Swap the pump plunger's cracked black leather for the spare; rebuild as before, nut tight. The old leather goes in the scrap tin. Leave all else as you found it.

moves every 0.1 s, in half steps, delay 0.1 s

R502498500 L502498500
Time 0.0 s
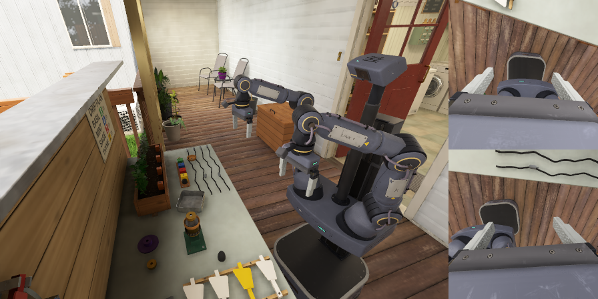C530 R518611481500600500452500588110e591579495 L556615386500600500452500588110e629584382

R502496500 L502496500
R504488499e500490500 L502488500e500490500
R504478499e500478502 L502478502e500478500
R502468502e500466500 L502468502e502466500
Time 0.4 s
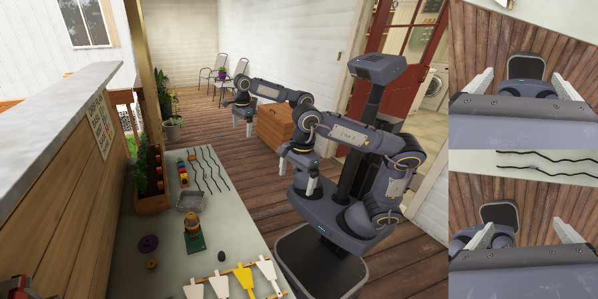C530 R518610481500600500452500588110e591578495 L555614386500600500452500588110e629583383

R502460502e500460498 L502460500e500460500
R502450500e497456494 L502450500e498458500
R502444500e495458493 L504444499e494458501
R502450500e497458494 L504450499e496458501
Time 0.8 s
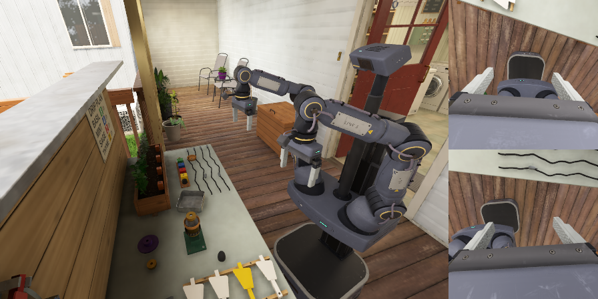C530 R518600481500600500452500588110e591570495 L555604386500600500452500588110e629575383

R504454499e500458498 L502454500e498458500
R504456499e500458498 L502456502e498458500
R502458502e500458500 L502458502e500458500
R502458502e500458498 L502458500e500458500
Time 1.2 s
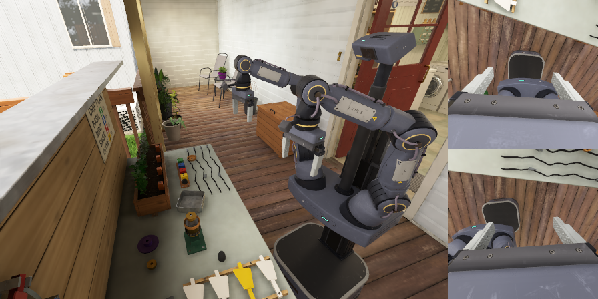C530 R518591480500600500452500588110e590561494 L556595386500600500452500588110e628566383

R502454500e500458498 L502456500e500458500
R504456499e500456500 L502458500e500456500
R504458499e500456500 L502458500e500456500
R502456502e500456498 L504454499e500456500
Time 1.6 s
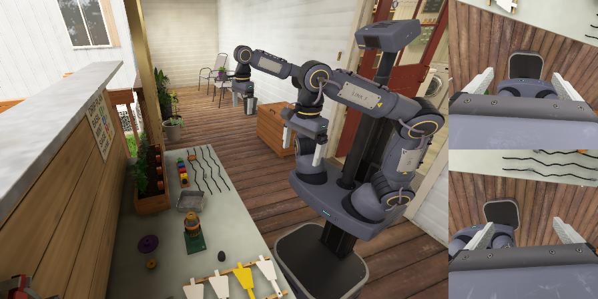C530 R518582481500600500452500588110e590552494 L555586386500600500452500588110e628557383

R502452500e498456498 L504452499e500456500
R502456500e500458500 L502456500e500458500
R504456499e500458500 L502458500e500458500
R504456501e500458498 L502458502e498458500
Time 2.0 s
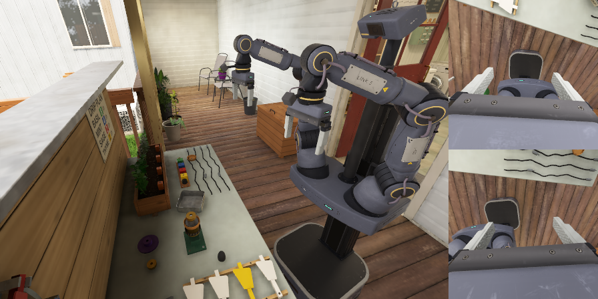C530 R518572481500600500452500588110e590543494 L555576386500600500452500588110e628548383

R504458501e500458498 L504458501e500458498
R502458500e500458498 L502456500e500458498
R502456500e498456498 L502456500e498456500
R502456500e500456498 L502456500e500456500
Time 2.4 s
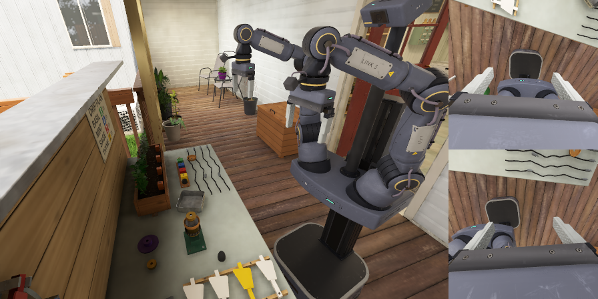C530 R518563481500600500452500588110e590534494 L555567386500600500452500588110e628539383

R504460499e502456502 L504460501e502456498
R504470499e503458506 L504470499e506458497
R502480502e503474504 L504482499e504474499
hold
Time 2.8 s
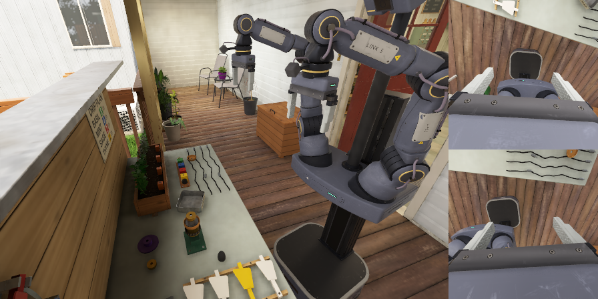C530 R518556481500600500452500588110e591525495 L556560386500600500452500588110e629530382

hold
hold
hold
R504498499 B501500500
B508501497
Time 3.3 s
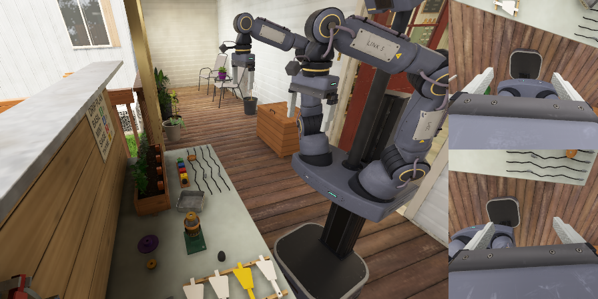C530 R518556481500600500452500588110e591523495 L556560386500600500452500588110e629528383

B520503491
B534505485
B545507480
B553507476
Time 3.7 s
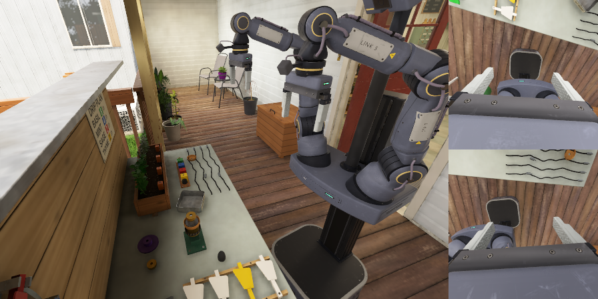C530 R513556480500600500454500589110e585523491 L549560384500600500454500589110e621528378

B560508473
B564508472
B564508472
B560508474
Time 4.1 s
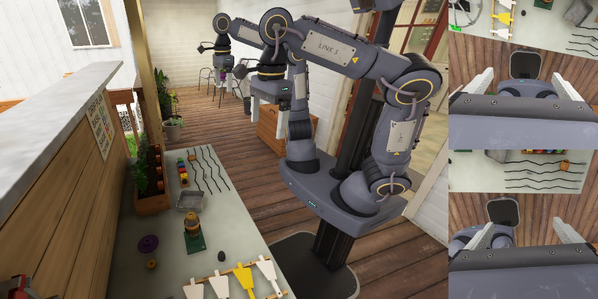C530 R495556474500600500461500592110e568523481 L523560377500600500461500592110e595528366

B552507477
B543506480
B531504486
L507496503 B519503492
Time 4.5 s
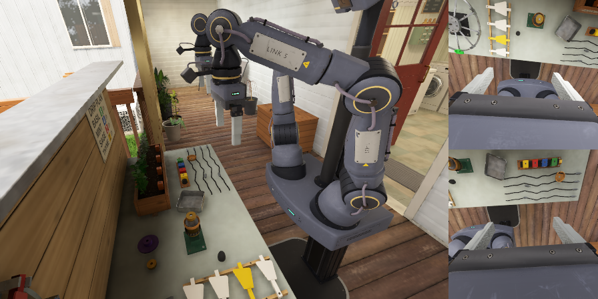C530 R477556471500600500468500595110e552523474 L498560372501600500467500595110e571528356

hold
hold
hold
hold
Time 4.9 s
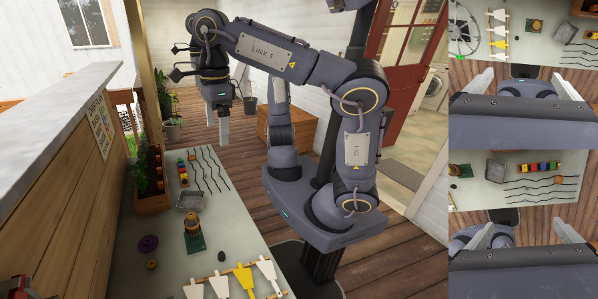C530 R475556471500600500469500595110e549523472 L494560371500600500469500595110e566528354

hold
hold
hold
hold
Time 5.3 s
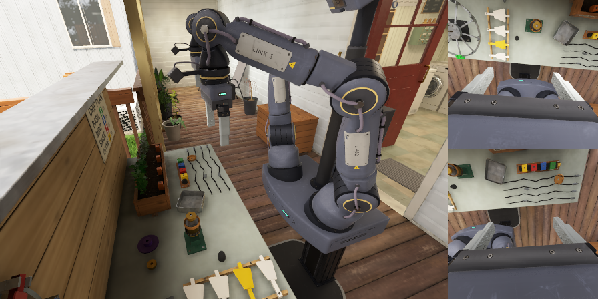C530 R474556471500600500469500595110e548523472 L493560371500600500469500595110e565528354

L494516503500510500460
L485538508500520500460
L474566514500528500460
L466584519500534500460
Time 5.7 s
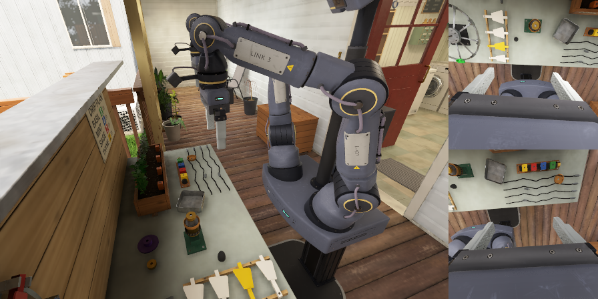C530 R474556471500600500469500595110e548523472 L492562372500600500473500596108e564529354

L463598522500536500467
L463596522500536502500
L461598522500538502500
L461598522500538502500
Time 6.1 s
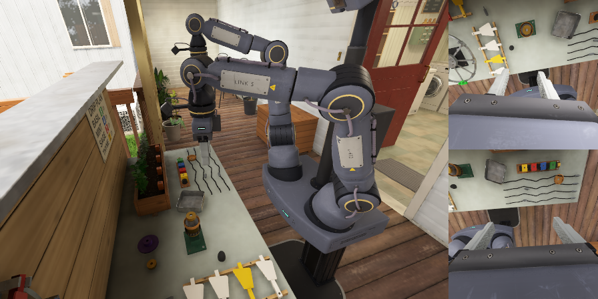C530 R474556471500600500469500595110e548523472 L484583376500600500501500600053e559531354

L461598522500536500500
L461600522500538500500
L464596519500536502500
L470594514500536502500
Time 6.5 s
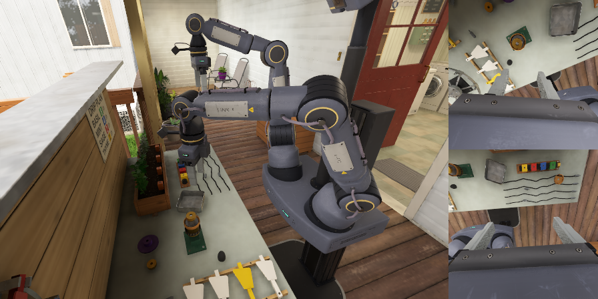C530 R474556471500600500469500595110e548523472 L475605381501600500529500596053e548537355

L481574511500530502500
L493552505502530500500
L500526500500554500500
L504508497500582500500
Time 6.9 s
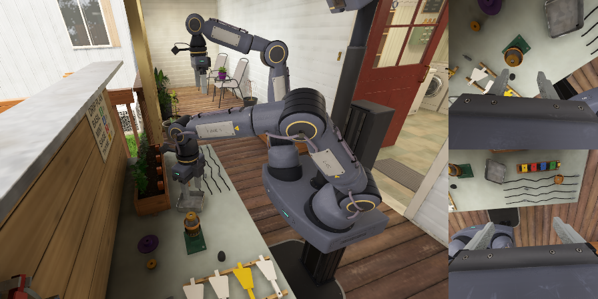C530 R474556471500600500469500595110e548523472 L470621384500600500551500586053e540543355

L504498499500598500500
L502498500500600500500
L502498500500600500500
L502498498500600500500
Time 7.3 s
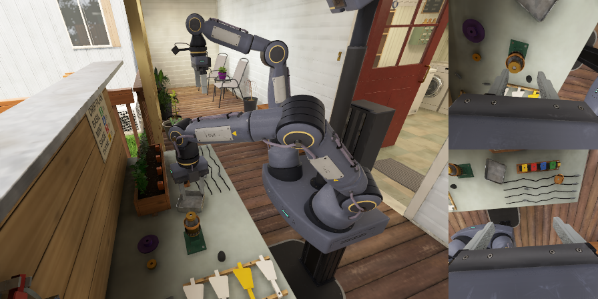C530 R474556471500600500469500595110e548523472 L470623384501600500593500537053e539545352

L502498500500598500500
L502498500502600500500
L502498500502600500500
L504498497500602500500
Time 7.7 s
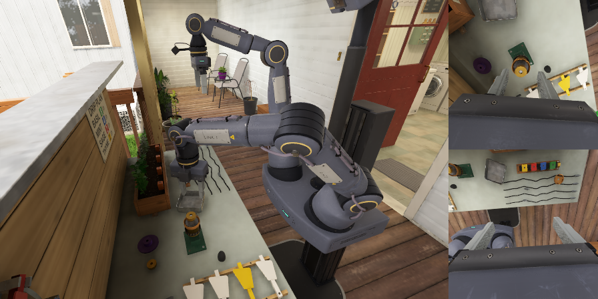C530 R474556471500600500469500595110e548523472 L470623384501600500594499466053e537548348

L504498499500600502500
L502500502500602502500
L502500500500600500500
L502500500500598500500e487522482
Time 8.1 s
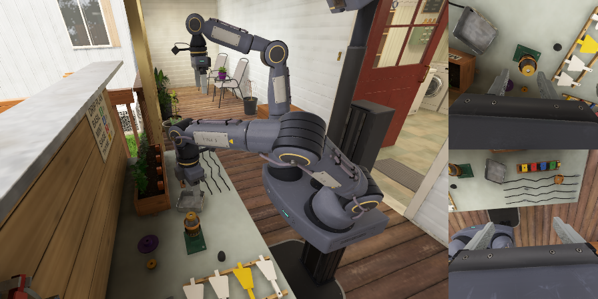C530 R474556471500600500469500595110e548523472 L470623384500600500547500411053e536551344

L502498498500578500500
L502498500500556500500
L504498499500528500500
hold
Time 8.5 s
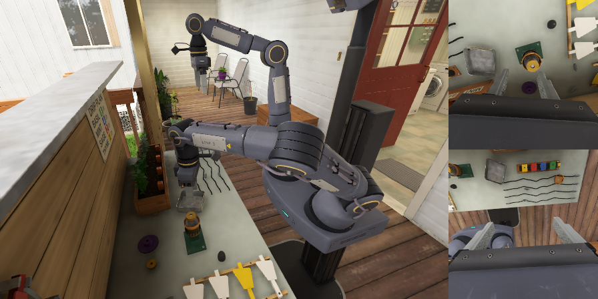C530 R474556471500600500469500595110e548523472 L470623384500600500490500400053e535554341

L502498500
L502498500500500500500
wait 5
L504498499
hold
L504498499
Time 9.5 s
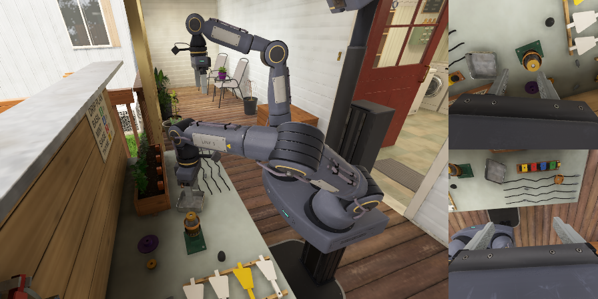C530 R474556471500600500469500595110e548523472 L470622384500600500486500401053e535554340

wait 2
L499508490500496500494
L493520479500492500500
L489534469500488500500
L487546467500486500500
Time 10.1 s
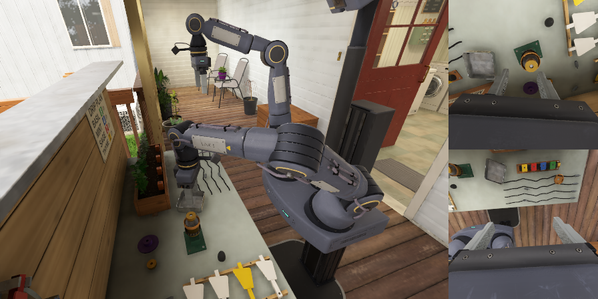C530 R474556471500600500469500595110e548523472 L469624382500600500489500401052e535555340

L493554479500484502497
L499556492500486502500
L504550497500488500500
L502544500500490500500
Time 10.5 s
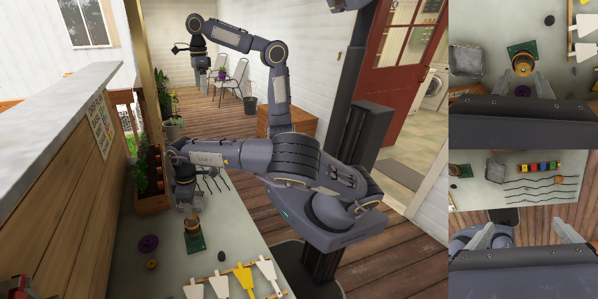C530 R474556471500600500469500595110e548523472 L467635377500600500500500400044e533558337

L502530502
L502516500
L504506499
hold
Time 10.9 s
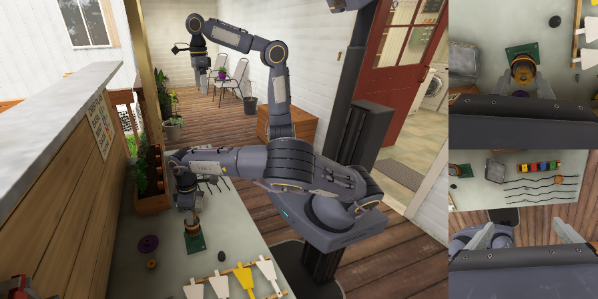C530 R474556471500600500469500595110e548523472 L467643377500600500504500400044e531561337

L502498500
L502498500500500500460
L502498500500500500460
L502500500500500500460
hold
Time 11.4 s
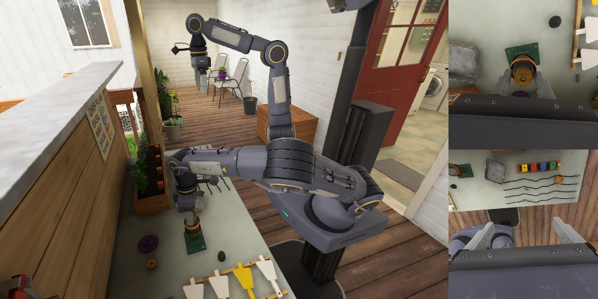C530 R474556471500600500469500595110e548523472 L467643377500600500504500400044e531561337

L502498500500500500466
hold
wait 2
L502498500500488500500
L502498500500472500500
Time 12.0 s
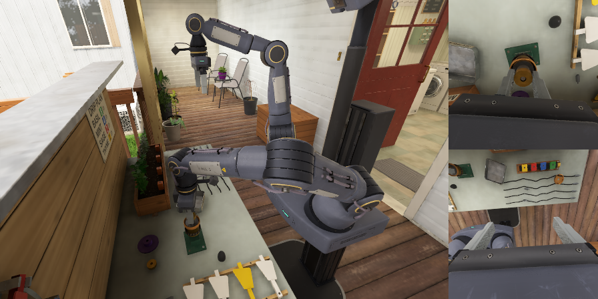C530 R474556471500600500469500595110e548523472 L467643377500600500504500400032e531561337

L502498500500438500500
L502498500500406502500
L502498500500392502500
L502498500500388500500e502488516
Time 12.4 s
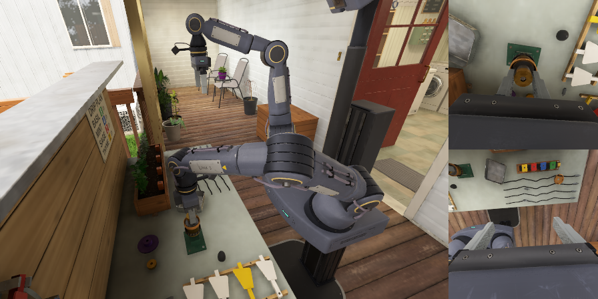C530 R474556471500600500469500595110e548523472 L467643377500600500545500411032e531558340

L502498498500388500500
L502498498500388500500
L504498497500386500500
L504498497500386500500
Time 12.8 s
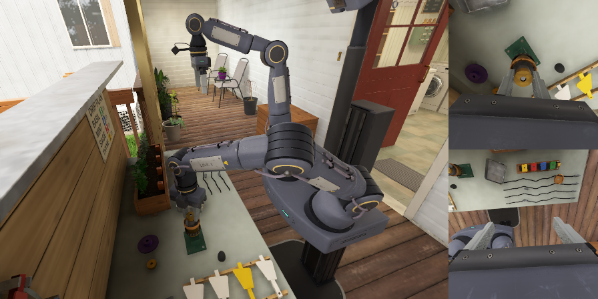C530 R474556471500600500469500595110e548523472 L467643377500600500596500472032e532555344

L504498497500388500500
L504498497500388500500
L506498497500386500500
L506498497500388500500
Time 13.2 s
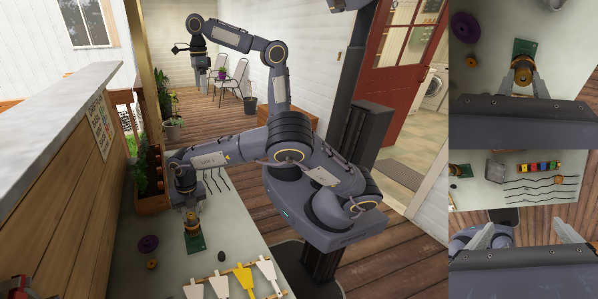C530 R474556471500600500469500595110e548523472 L467643377500600500586500551032e533552349

L506498497500390498500
L506498499500386498500
L506498499500386498500
L506498499500386498500
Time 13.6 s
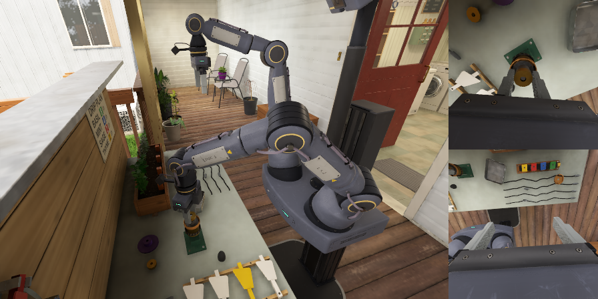C530 R474556471500600500469500595110e548523472 L467643377500600500521500598032e534549356

L506498499500386498500
L506498499500386498500
L506498501500388500500
L506498501500386500500
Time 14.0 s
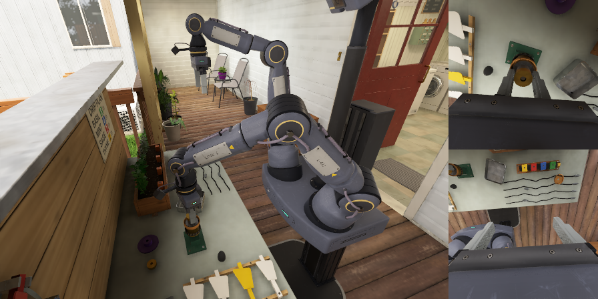C530 R474556471500600500469500595110e548523472 L467643377500600500442500582032e535547363

L506498501500388500500
L506498501500388500500
L504498501500388500500
L504498501500386500500
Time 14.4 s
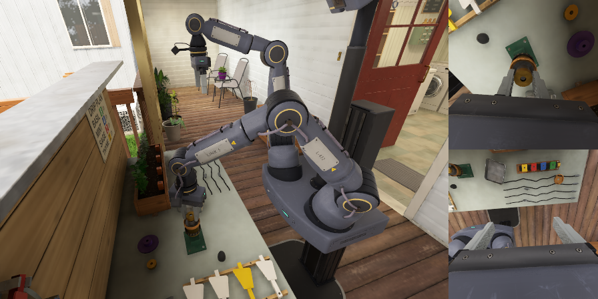C530 R474556471500600500469500595110e548523472 L467643377500600500401500514032e536545370

L504498501500388500500
L504498501500392500500
L504498501500414500500
L502498502500440500500
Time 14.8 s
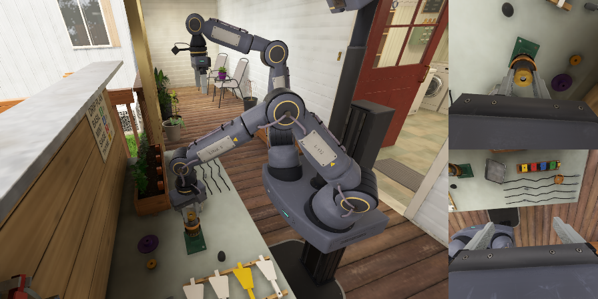C530 R474556471500600500469500595110e548523472 L467643377500600500422500437032e536546378

L502498502500470500500
L502498502500490500500
hold
hold
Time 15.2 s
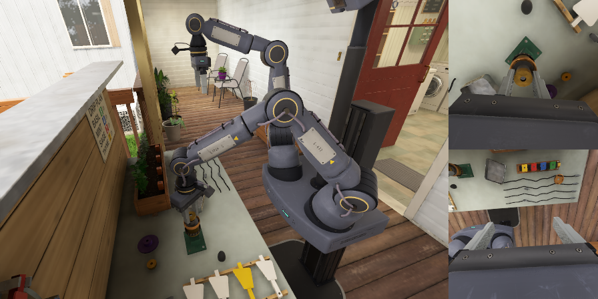C530 R474556471500600500469500595110e548523472 L467643377500600500443500418032e536546381

L502498502500512500510
L502498502500528500500
L502498502500562500500
L502498502500592500500
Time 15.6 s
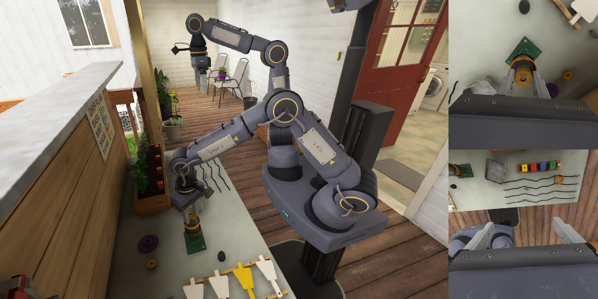C530 R474556471500600500469500595110e548523472 L467643377500600500436500423032e536546381

L502498498500606500500
L504500497500610500500
L504500497500610500500
L502498498500608500500e495504454
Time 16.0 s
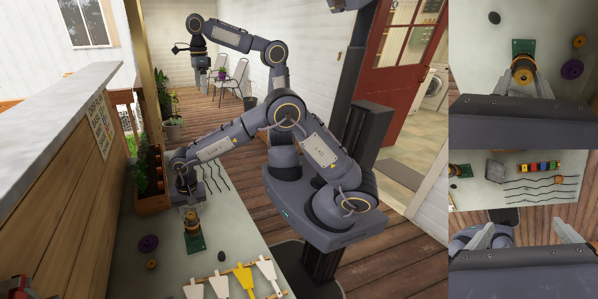C530 R474556471500600500469500595110e548523472 L467643377500600500401500485042e536545374

L502498500500608500500
L502498498500608500500
L504498499500610500500
L502498500500608500500
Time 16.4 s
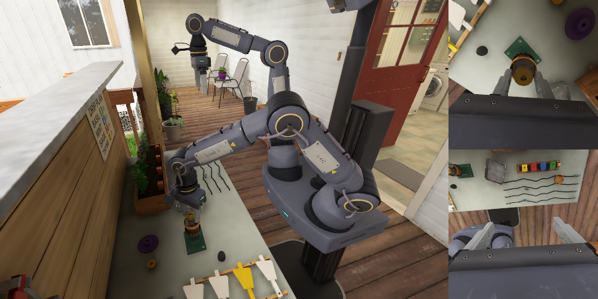C530 R474556471500600500469500595110e548524472 L467643377500600500420500560042e535546365

L502500500500608498500
L502500500500608498500
L502500500500608500500
L504498499500608500500
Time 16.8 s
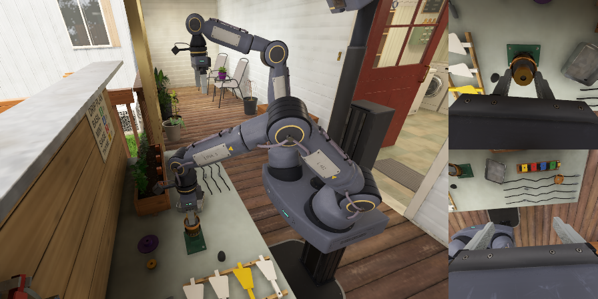C530 R474556471500600500469500595110e548524472 L467643377500600500486500599042e534548358

L504498497500608500500
L502498500500608500500
L502500500500606500500
L502500500500606500500
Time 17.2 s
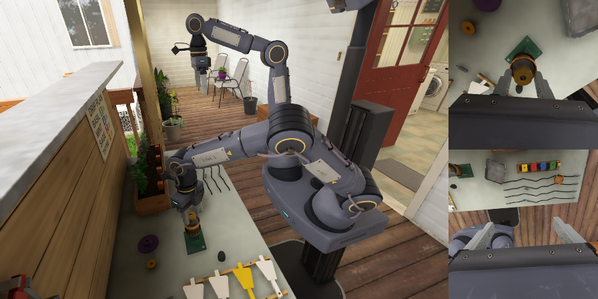C530 R474556471500600500469500595110e548524472 L467643377500600500561500579042e534550352

L502498500500608500500
L502498500500608500500
L502498500500608500500
L502500500500608500500
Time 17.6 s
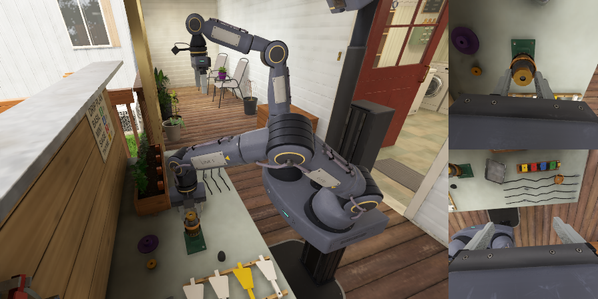C530 R474556471500600500469500595110e548524472 L467643377500600500599500513042e533553347

L502500500500608500500
L504498499500610500500
L502498500500608500500
L502498500500602500483
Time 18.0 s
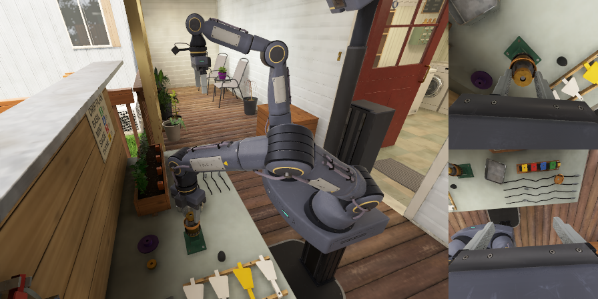C530 R474556471500600500469500595110e548524472 L467643377500600500578500438042e532556342

L502498500500584500500
L502500500500558500500
L504500499500518500500
L504498499500482500500
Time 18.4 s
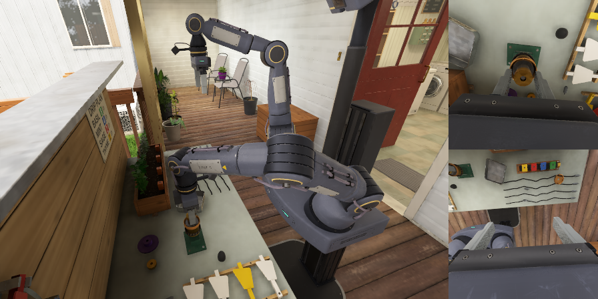C530 R474556471500600500469500595110e548524472 L467643377500600500529500404042e531559339

L502498500500442500500
L502498500500410500500e502490512
L502498500500396500500
L502498498500392500490
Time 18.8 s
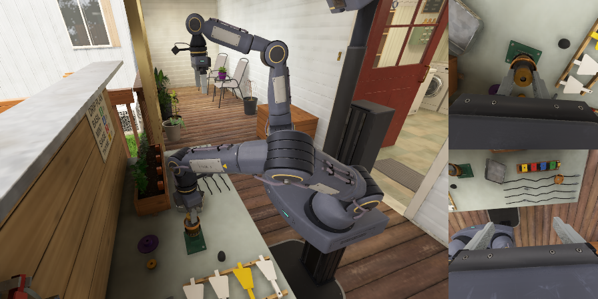C530 R474556471500600500469500595110e548523472 L467643377500600500562500421033e532558340

L502496498500390500500
L504496497500392500500
L504496497500392500500
L504496497498392500500
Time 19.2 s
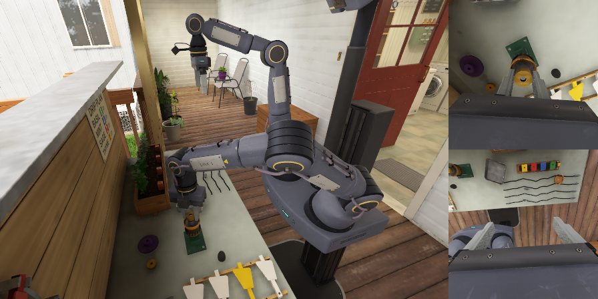C530 R474556471500600500469500595110e548523472 L467643377500600500599500488032e532554345

L504496497498392500500
L504496497500392500500
L506496497500390500500
L506496497500392500500
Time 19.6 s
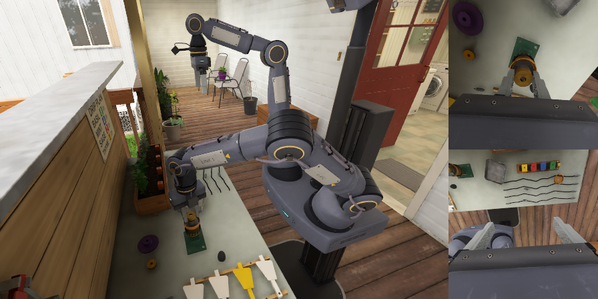C530 R474556471500600500469500595110e548523472 L467643377500600500578500562032e533551351

L506496499500392500500
L506496499500392500500
L506496499500392498500
L506496499500392498500
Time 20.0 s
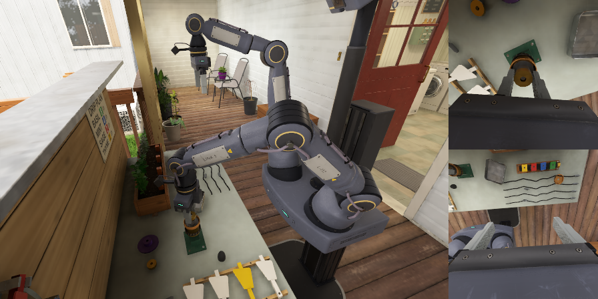C530 R474556471500600500469500595110e548523472 L467643377499600500510500599032e534548357

L506496499500392498500
L506496501500394500500
L506496501500392500500
L506496501500392500500
